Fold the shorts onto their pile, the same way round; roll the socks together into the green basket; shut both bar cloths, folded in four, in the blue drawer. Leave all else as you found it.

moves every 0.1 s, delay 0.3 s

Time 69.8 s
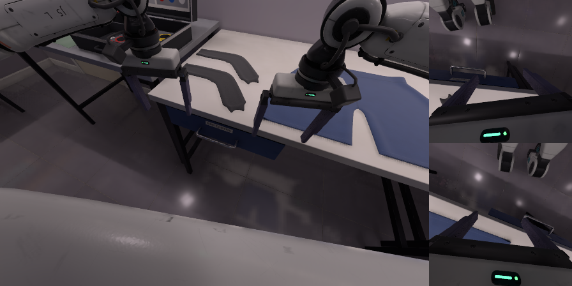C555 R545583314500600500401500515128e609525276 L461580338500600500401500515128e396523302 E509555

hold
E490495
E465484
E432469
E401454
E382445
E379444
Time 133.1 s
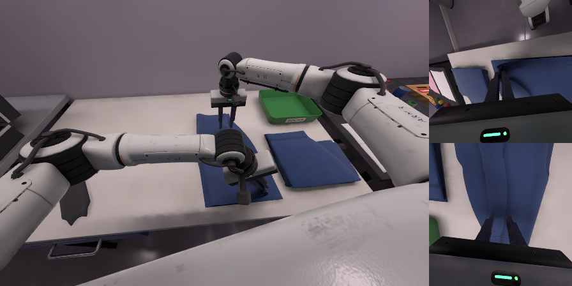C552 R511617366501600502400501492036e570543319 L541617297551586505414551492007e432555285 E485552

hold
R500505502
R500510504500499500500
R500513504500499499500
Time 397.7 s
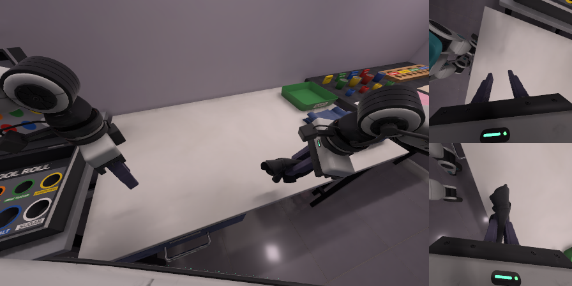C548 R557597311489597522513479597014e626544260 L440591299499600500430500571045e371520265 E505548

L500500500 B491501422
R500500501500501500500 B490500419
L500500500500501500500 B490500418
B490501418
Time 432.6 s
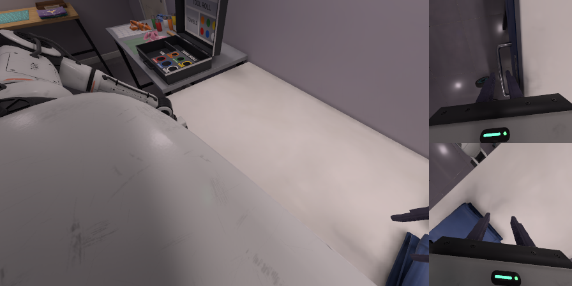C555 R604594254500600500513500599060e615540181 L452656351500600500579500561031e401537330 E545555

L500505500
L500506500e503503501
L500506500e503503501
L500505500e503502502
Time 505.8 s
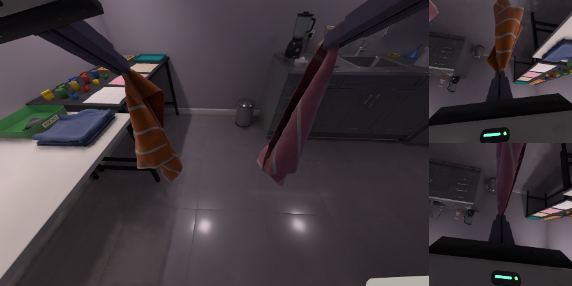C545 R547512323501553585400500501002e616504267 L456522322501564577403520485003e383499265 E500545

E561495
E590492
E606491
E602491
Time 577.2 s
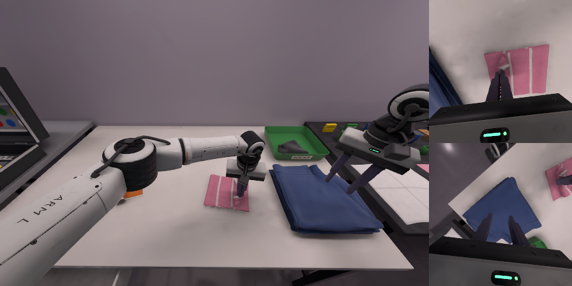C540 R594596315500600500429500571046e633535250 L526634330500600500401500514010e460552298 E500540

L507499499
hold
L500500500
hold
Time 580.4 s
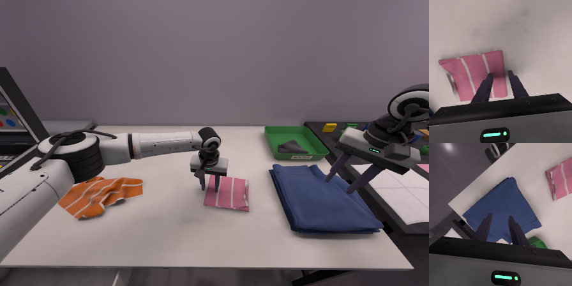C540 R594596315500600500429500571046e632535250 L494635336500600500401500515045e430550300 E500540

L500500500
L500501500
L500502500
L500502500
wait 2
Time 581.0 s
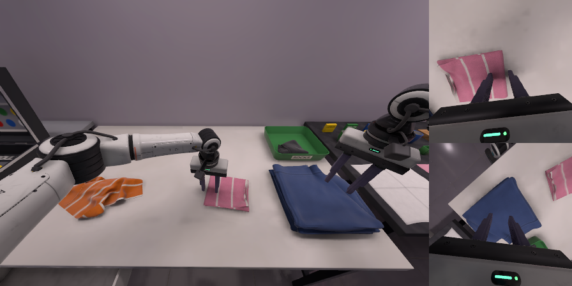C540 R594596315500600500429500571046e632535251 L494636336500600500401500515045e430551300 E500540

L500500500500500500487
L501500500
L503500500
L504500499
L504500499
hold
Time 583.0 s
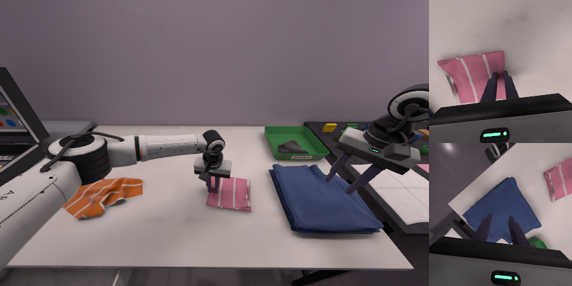C540 R594596315500600500429500571046e632535251 L497637335500600500401500515019e433552301 E500540

L501503500500500500495
L500503500500500499495
hold
hold
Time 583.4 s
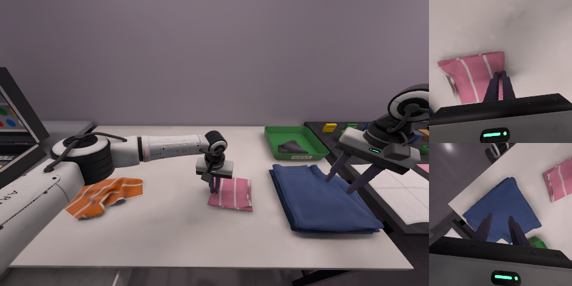C540 R594596315500600500429500571046e633535251 L499637335500600500401499516010e435552301 E500540

hold
hold
L500503499500500500490
hold
L500503500
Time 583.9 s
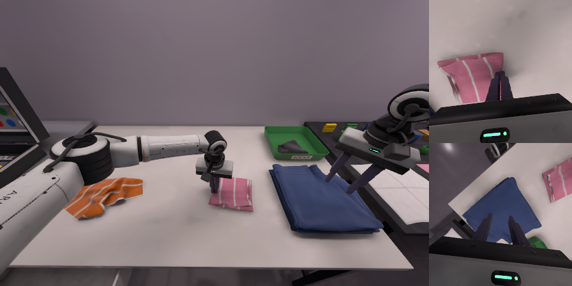C540 R594596315500600500429500571046e632535251 L499637335500600501401500516004e434552301 E500540

hold
L500500500
hold
hold
hold
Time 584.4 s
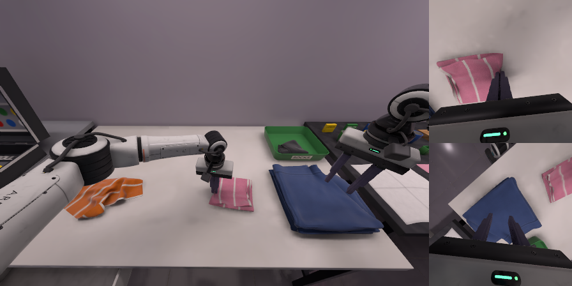C540 R594596315500600500429500571046e632535251 L499637335500600501401500516002e434552301 E500540

L500501500500500500512
hold
hold
hold
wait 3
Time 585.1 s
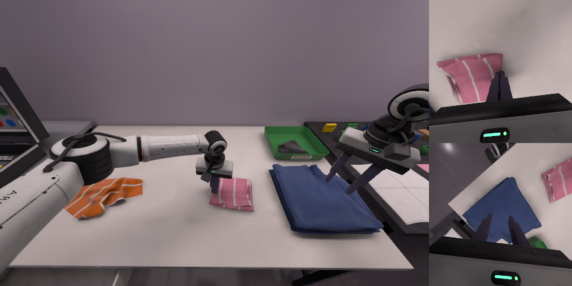C540 R594596315500600500429500571046e632535251 L499637335500600501401500516005e434552301 E500540

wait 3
L500499500
L500497500
L500494500
L500492500
L502493500
L503497499
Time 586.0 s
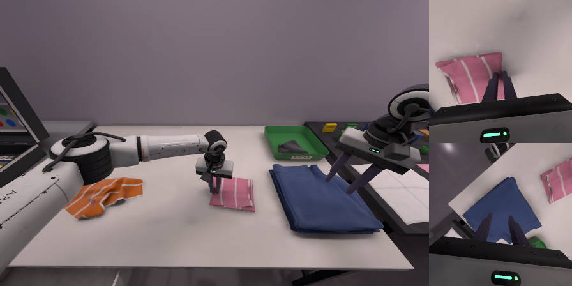C540 R594596315500600500429500571046e632535251 L499636335500600501401500516014e434551301 E500540

L503499499
hold
hold
hold
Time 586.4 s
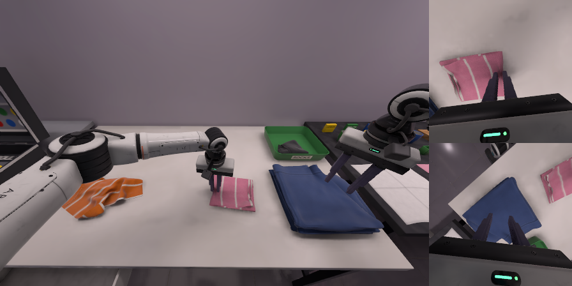C540 R594596315500600500429500571046e632535251 L500634335500600501401500516014e434550301 E500540

L500500500499500500532
L501500500
L502500500
L502500500500500501500
hold
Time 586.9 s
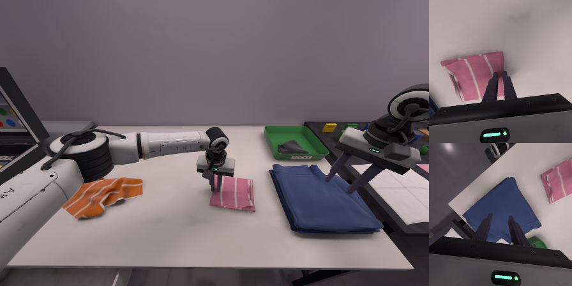C540 R594596315500600500429500571046e632535251 L500634335500600500401500516014e435550301 E500540

hold
hold
hold
hold
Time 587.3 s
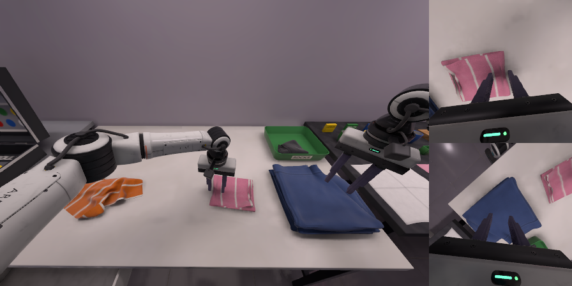C540 R594596315500600500429500571046e632535251 L501634335499600500401499516046e436550301 E500540

hold
L500501500
L500503500
L500504500
L501504500500500499500
L501503500
L500503500
L500503500
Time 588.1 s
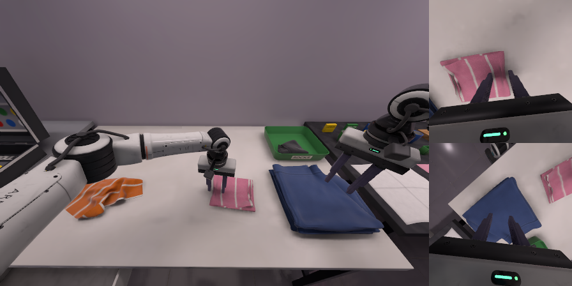C540 R594596315500600500429500571046e632535251 L501635335500600500401500516046e436551301 E500540

L500503500
L500503500
hold
L500501500
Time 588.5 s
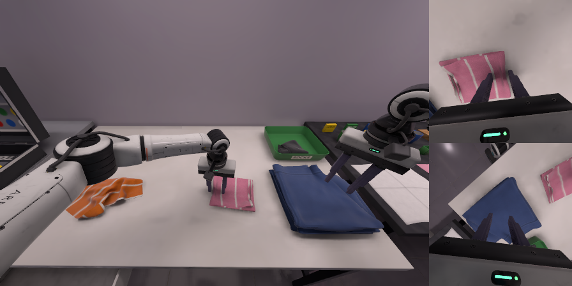C540 R594596315500600500429500571046e632535251 L501636335500600500401500516046e436552301 E500540

hold
hold
L500501500
hold
L500502500
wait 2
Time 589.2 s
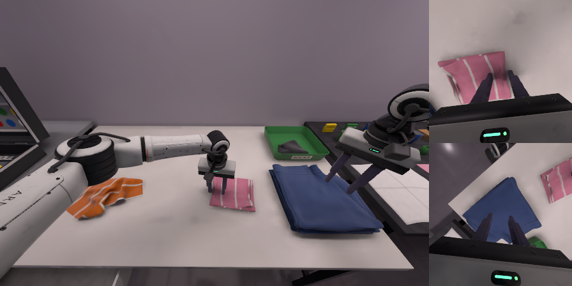C540 R594596315500600500429500571046e632535251 L501637335500600500401500516046e436552301 E500540

hold
L500502500500500500488
hold
hold
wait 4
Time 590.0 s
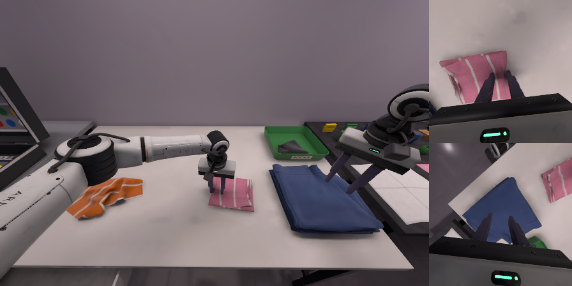C540 R594596315500600500429500571046e632535251 L501638335501600500401501516034e436552301 E500540

hold
L499502500500500501490
L499503500500500501490
L499503500500500500490
hold
L498502500500500501497
hold
L499503500
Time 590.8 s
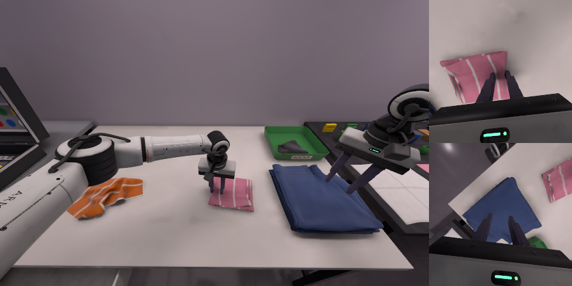C540 R594596315500600500429500571046e632535251 L501638335501600500401501516024e436553301 E500540

hold
hold
hold
hold
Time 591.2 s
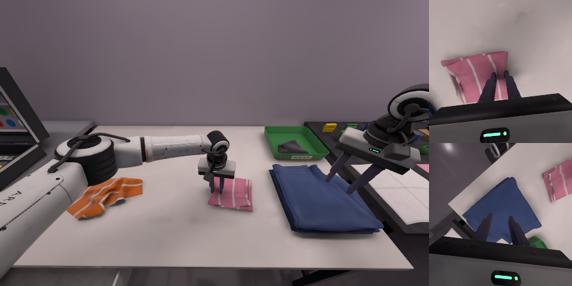C540 R594596315500600500429500571046e632535251 L501638335501600500401501516024e436552301 E500540

hold
L499504500
hold
hold
L499503500500500501490
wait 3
L499504500500500500500
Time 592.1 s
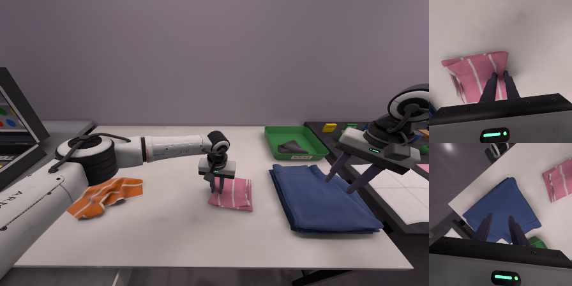C540 R594596315500600500429500571046e632535251 L501638335501600500401501516021e436552301 E500540

hold
L499503500
hold
hold
L499503500500500500494
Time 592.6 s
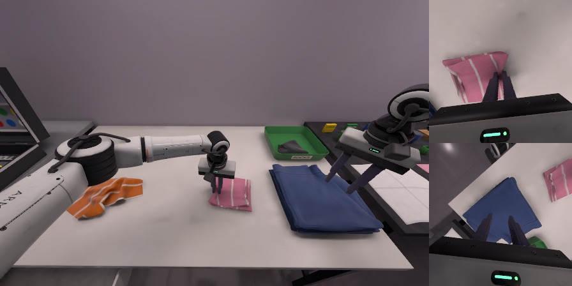C540 R594596315500600500429500571046e632535251 L501638335501600500401501516012e436552301 E500540

L499503500500500500494
L499503500500500501494
hold
L500504499500500500495
L500503499500500500495
hold
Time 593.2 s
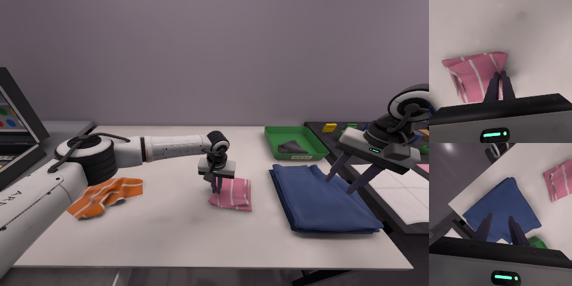C540 R594596315500600500429500571046e633535251 L501638335500600500401500516010e436552301 E500540

hold
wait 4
L504494499
L508485499
L509479499
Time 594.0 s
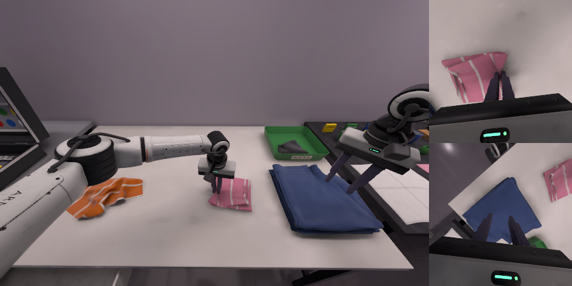C540 R594596315500600500429500571046e632535251 L501638335500600501401500516008e436552301 E500540

L507477498499500500500
L504476498
L502475498
L500472497500498501500
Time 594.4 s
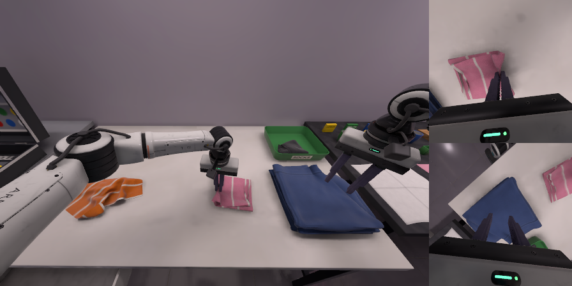C540 R594596315500600500429500571046e632535251 L503632334500600500401500516005e437550301 E500540

L500469496500497501500
L500468495499497500500
L499468494499497500500
L499469493500497500500
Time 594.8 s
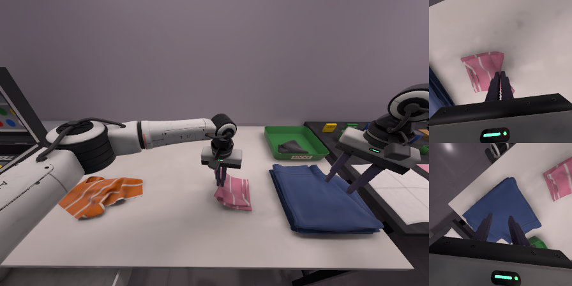C540 R594596315500600500429500571046e632535250 L505621333500600500401500515005e437544302 E500540

L499473492500496500500
L498478491500493500500
L496483491501490500500
L492486490501488500500
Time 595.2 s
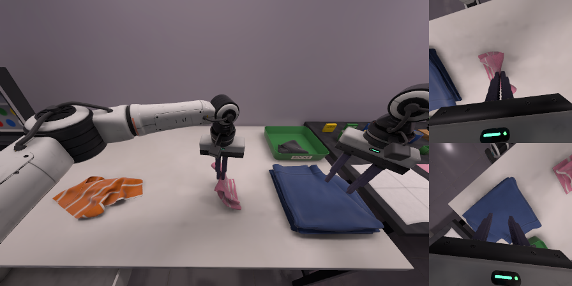C540 R594596315500600500429500571046e632535251 L505607331500600500401500510005e435537302 E500540

L487487489501487499500
L481488488501487499500
L477489487501487500500
L475491487501488500500
